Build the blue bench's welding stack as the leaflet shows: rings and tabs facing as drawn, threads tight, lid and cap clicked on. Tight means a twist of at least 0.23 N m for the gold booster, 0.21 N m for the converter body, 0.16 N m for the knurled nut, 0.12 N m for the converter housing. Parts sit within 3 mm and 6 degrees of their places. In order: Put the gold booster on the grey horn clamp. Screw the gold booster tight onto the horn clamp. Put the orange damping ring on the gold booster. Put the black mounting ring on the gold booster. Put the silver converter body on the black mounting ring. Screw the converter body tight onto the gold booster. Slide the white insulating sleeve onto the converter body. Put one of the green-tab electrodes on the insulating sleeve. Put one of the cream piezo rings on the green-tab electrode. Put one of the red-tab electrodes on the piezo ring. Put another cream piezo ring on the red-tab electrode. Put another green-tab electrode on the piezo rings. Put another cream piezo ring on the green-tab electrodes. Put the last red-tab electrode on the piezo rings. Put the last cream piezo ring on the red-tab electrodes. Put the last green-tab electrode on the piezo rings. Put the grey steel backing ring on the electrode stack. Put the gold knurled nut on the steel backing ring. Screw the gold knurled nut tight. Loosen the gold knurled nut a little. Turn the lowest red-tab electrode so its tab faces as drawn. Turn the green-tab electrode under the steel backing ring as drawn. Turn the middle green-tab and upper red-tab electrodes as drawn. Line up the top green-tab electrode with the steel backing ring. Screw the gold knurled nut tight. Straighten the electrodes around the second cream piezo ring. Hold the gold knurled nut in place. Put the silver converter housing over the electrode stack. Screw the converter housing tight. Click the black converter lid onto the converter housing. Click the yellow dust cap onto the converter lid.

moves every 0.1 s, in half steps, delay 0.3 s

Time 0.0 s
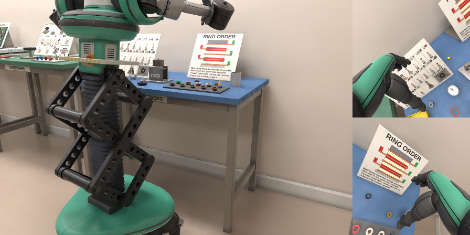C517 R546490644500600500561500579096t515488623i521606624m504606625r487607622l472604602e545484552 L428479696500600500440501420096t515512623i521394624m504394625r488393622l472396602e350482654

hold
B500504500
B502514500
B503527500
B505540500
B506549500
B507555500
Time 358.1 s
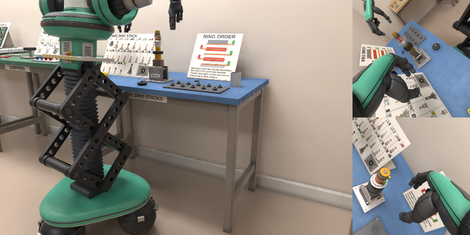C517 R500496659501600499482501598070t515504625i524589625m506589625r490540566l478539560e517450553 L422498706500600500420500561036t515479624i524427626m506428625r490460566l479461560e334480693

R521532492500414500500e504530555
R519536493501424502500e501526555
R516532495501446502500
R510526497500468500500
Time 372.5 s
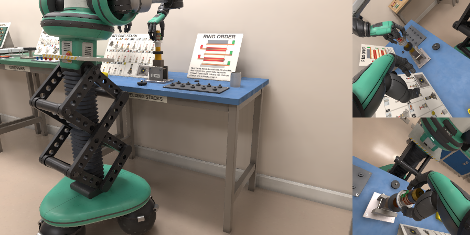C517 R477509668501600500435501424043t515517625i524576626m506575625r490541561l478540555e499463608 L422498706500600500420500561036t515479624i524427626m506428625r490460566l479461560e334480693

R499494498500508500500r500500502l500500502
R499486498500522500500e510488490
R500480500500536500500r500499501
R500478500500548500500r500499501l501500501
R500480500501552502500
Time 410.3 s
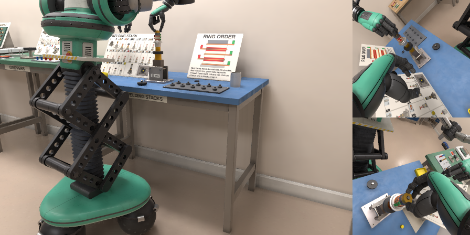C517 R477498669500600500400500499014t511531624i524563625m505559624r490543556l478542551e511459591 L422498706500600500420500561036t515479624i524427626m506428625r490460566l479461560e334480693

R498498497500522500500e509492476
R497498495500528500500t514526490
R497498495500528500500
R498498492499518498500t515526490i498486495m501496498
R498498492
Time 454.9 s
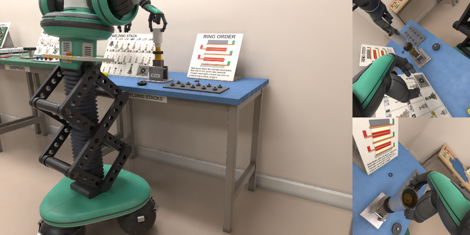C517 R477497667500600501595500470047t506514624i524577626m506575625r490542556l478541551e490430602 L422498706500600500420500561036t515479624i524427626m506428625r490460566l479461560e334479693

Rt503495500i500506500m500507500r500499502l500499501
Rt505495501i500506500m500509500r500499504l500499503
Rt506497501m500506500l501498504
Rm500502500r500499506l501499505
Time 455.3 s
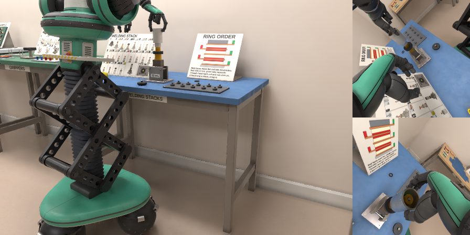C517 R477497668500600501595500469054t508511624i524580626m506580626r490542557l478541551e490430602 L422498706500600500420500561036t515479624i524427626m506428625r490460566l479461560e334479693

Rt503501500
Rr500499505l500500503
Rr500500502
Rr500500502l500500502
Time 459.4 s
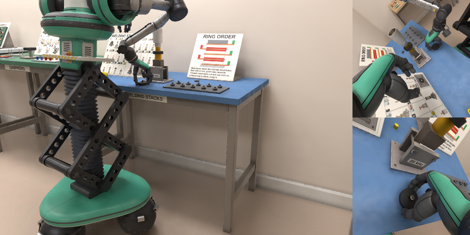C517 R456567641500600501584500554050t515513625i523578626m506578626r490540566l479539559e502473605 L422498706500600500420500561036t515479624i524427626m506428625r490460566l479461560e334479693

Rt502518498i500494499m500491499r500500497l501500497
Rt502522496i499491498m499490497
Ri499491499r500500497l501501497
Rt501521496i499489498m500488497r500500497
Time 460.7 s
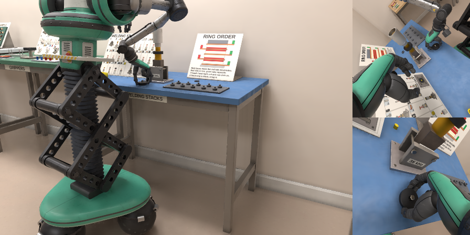C517 R455566642500600500584500554047t515515624i524576625m507577625r490541558l479541552e502474605 L422498706500600500420500561036t515479624i524427626m506428625r490460566l479461560e334479693

R498378508500484500500r500502499l500500499e519426466
R498368513500478500500e521418456
R497368515500474500500e518418451
R498370520500470500500e514426448
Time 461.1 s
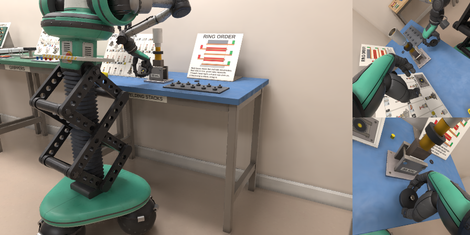C517 R455548642500600501582500557047t515515624i524576625m507577625r490541556l478542551e507464598 L422498706500600500420500561036t515479624i524427626m506428625r490460566l479461560e334479693

R499370526500466500500e510434441
R502370536498466501500
R504370544498466501500
R511378551500466500500
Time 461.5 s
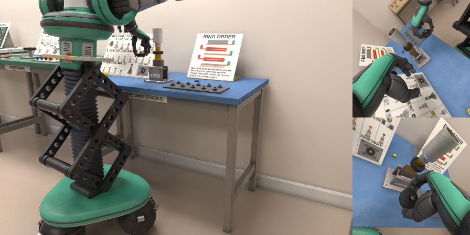C517 R455521646500600501570499572047t514515624i524576625m507577625r490543556l478542551e510449587 L422498706500600500420500561036t515479624i524427626m506428625r490460566l479461560e334480693

R523384560500468500500e503474468
R546402568500470500500
R569424568500472500500t502521496
R584470553500476500500
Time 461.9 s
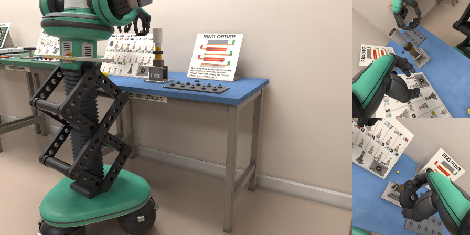C517 R456498653500600500553500585046t514515624i524576625m507577625r490543556l478542551e511443580 L422498706500600500420500561036t515479624i524427626m506428625r490460566l479461560e334480693

R584508534503482501500
R560534516503490501500
R530536504502494499500e510520485
R506524499e503506494
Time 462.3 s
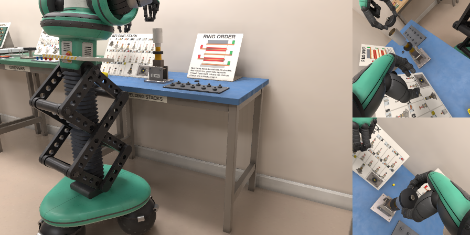C517 R468483666500600500535500594047t515515624i524576625m507577625r490543556l478542551e513443576 L422498706500600500420500561036t515479624i524427626m506428625r490460566l479461560e334479693

hold
hold
hold
R502506499
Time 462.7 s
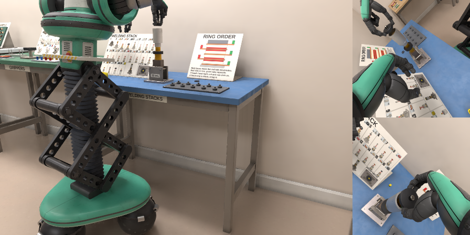C517 R477489668500600500530500596047t515515624i524576625m507577625r490543556l478542551e515448572 L422498706500600500420500561036t515479624i524427626m506428625r490460566l479461560e334479693

R500514500502500499500
R499520498
R499516498
R500510500
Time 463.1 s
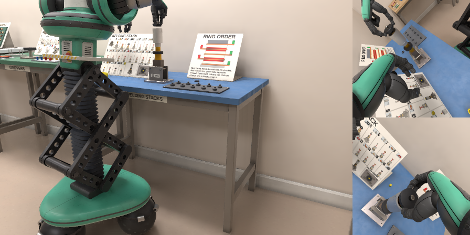C517 R477490668500600501530499595047t515515624i524576625m507577625r490543556l478542551e515448572 L422498706500600500420500561036t515479624i524427626m506428625r490460566l479461560e334479693

hold
hold
hold
R500502500t502523496
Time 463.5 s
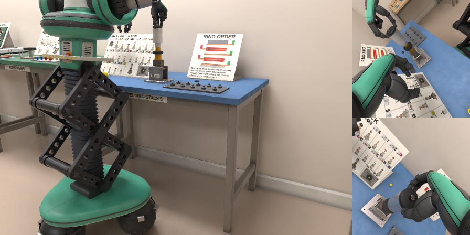C517 R477493668501600501530499595047t515515624i524576625m507577625r490543556l478542551e516449572 L422498706500600500420500561036t515479624i524427626m506428625r490460566l479461560e334479693

R500506500
R500510500
R500512500
R500516500
R500518500
R500520500
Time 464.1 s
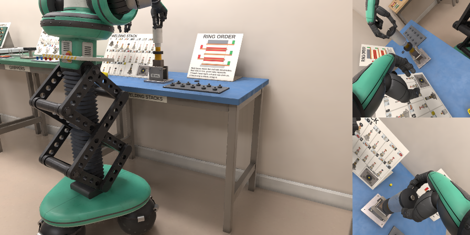C517 R477493668501600502530498595046t515515624i524576625m507577625r490543556l478542551e516450572 L422498706500600500420500561036t515479624i524427626m506428625r490460566l479461560e334479693

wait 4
R500510500
R500504500
R500498500
R500494500
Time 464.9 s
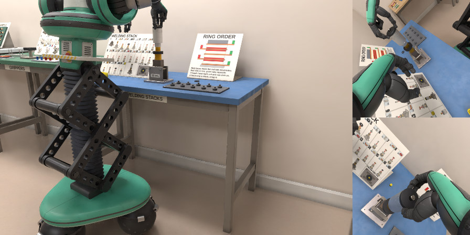C517 R477494668501600502530498595046t515515624i524576625m507577625r490543556l478542551e516450572 L422498706500600500420500561036t515479624i524427626m506428625r490460566l479461560e334479693

R500492500
R500490500
hold
hold
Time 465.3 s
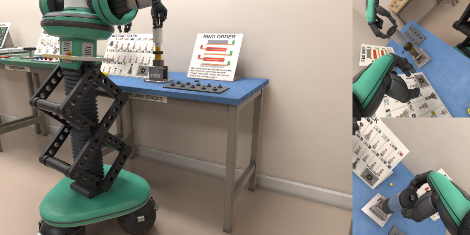C517 R477493668501600501530499595046t515515624i524576625m507577625r490543556l478542551e516450572 L422498706500600500420500561036t515479624i524427626m506428625r490460566l479461560e334479693

R500496500t501517497i499492499m499491498
R500498500t500506500i500497500m500497500
Rt500499500i500501500m500501500
Rt500499500i500501500m500501500
Rt500499500i500502500m500502500
Rt500499500i500503500m500503500
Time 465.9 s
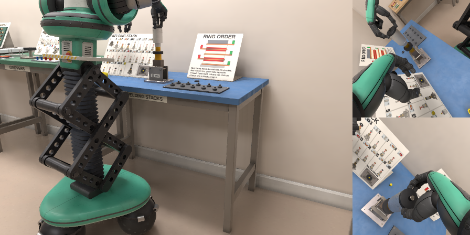C517 R477493668501600501530499595049t515513625i524577625m507578626r490543556l478542551e516450572 L422498706500600500420500561036t515479624i524427626m506428625r490460566l479461560e334479693

Rt500496500i500506500m500506500r500499501l500499501
Rt500496500i500506500r500499502
R499502498t500497500r500498506l500499504
Rt500499500r500499504
R499502498l501499506
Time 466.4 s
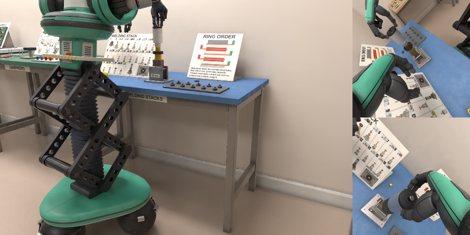C517 R477493668501600501530498595055t515511625i524580625m507582626r490543556l478541551e516450572 L422498706500600500420500561036t515479624i524427626m506428625r490460566l479461560e334479693

Rt500501500r500498503
Rr500498504l501499504
hold
R500490500r500500502
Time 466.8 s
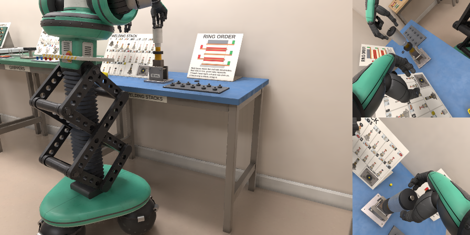C517 R477493668501600501530499595061t515508625i524584625m507584626r490541561l478540557e516450572 L422498706500600500420500561036t515479624i524427626m506428625r490460566l479461560e334479693

R500474500r500501501e496486500
R508458507t500505500i499494500m500494500r500501501e492478502
R522448518500498500500t500510500i499489500m500488500r500501501
R541458543500490504500t500511500i500488500m500488500
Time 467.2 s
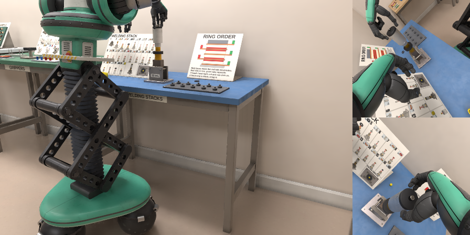C517 R477492668501600501530499595061t515509625i524584625m507584626r490539565l479539560e515449572 L422498706500600500420500561036t515479624i524427626m506428625r490460566l479461560e334479693

R559484574502480508500t500511500i500495500m500494500
R558526593502472511500t500503500i500495500m500496500
R541560599503466512500t500503500e492546562
R518586596502464515500t500503499m500496499e487554565
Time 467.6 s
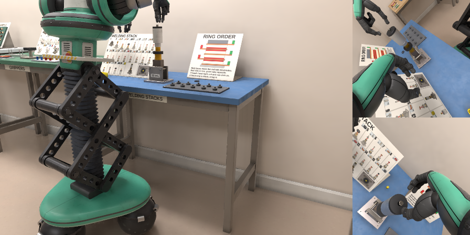C517 R482483674499600501525499597039t515519625i524573625m507573626r490540566l479539560e515448575 L422498706500600500420500561036t515479624i524427626m506428625r490460566l479461560e334480693

R502600587503462517500t501512497i500495499m500494498r500500498l500500498
R490610575502464515500t500501500i501500500m499500500r499500500l501500500
R482616566501468513500i500501501m500502501r500500501l500500501
R481616550502474511500i500502500m500503501r500500501l500500501
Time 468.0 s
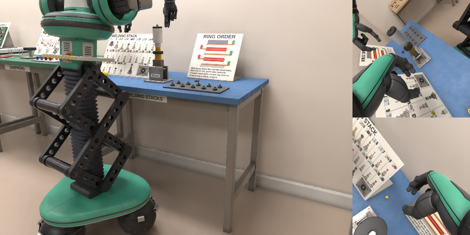C517 R489496694489599499501501600030t515524624i524569625m506569625r490540566l479539560e512459590 L422498706500600500420500561036t515479624i524427626m506428625r490460566l479461560e334479693

R483614531501484506500e473560537
R490614515e481552520
R496622505e484556509
R497626499e482560508
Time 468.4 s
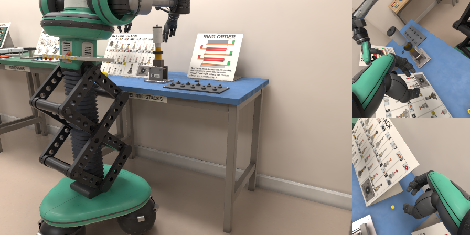C517 R486519706480598496480500598030t515524624i524569625m506569625r490540566l479539560e505474602 L422498706500600500420500561036t515479624i524427626m506428625r490460566l479461560e334479693

R499622498e479558508
R500600500e477548509
R498568501e482534508
R500534500
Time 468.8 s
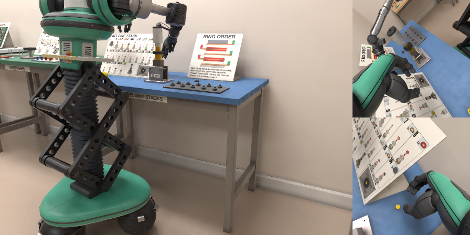C517 R485541707480598495479500598030t515524625i524569625m506570626r490540566l479539560e502482603 L422498706500600500420500561036t515479624i524427626m506428625r490460566l479461560e334479693

R499514498
hold
hold
hold
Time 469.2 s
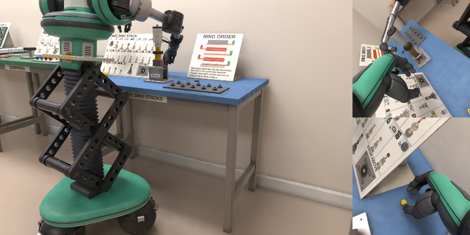C517 R485557707480598495479500598030t515524625i524569625m506570626r490540566l479539560e498490605 L422498706500600500420500561036t515479624i524427626m506428625r490460566l479461560e334479693

hold
R500498500
hold
R500498500
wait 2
R500508500t500502500m500499500
R500520500t500506499i500499500m500497499r500500499l500500499
R500536500t500503500m500497500r500501500l501500500
R500542500t500502500i500500501m500499500r500501500
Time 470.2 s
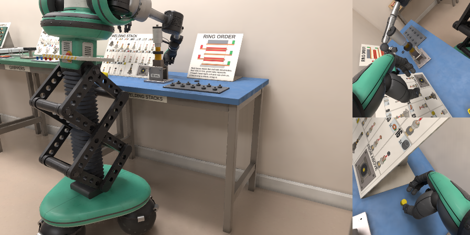C517 R485557707481598496479500598030t515524625i524569625m506569626r490540566l479539560e498490605 L422498706500600500420500561036t515479624i524427626m506428625r490460566l479461560e334479693

R499536498t500505499i500498500m500498499r500500499l500500499
R499524498t500502500i500496500m500497500r500499500l499500500
Rt500503500i500495500m500496500l500500501
Rt500502501i500496500m500496501r500500501l501500501
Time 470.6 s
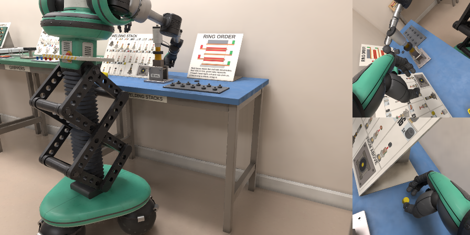C517 R485564707480598495479500598025t515528624i524569626m506567625r490541566l479539560e495494606 L422498706500600500420500561036t515479624i524427626m506428625r490460566l479461560e334479693

R500500500t500503500i500495500m500495500
Rt500504500i500495500m500495500
Rt500504500i500495500m500495500
Rt500499500m500499500
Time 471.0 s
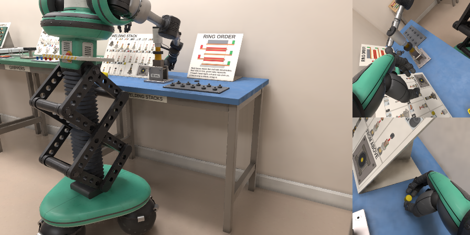C517 R485566707480598496479500598017t515532624i524564625m506563625r490540566l479539560e494495606 L422498706500600500420500561036t515479624i524427626m506428625r490460566l479461560e334479693

Rt500504499i499498499m500499499r500500499l500500499
Rt501509497i499497499m500497498r500500497l500500497
Rt501512496i499497498m500496498
Rt501509497r500500497l501500497
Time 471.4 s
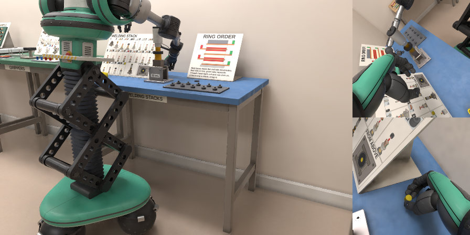C517 R485566707480598496479500598012t515532625i524559626m506559626r490540566l479539560e494495606 L422498706500600500420500561036t515479624i524427626m506428625r490460566l479461560e334479693

Ri499495499r500500497l501501497
Rt500508498m500495498r500500497
Ri499494499r500500497l500500498
Rr500500497l500500498
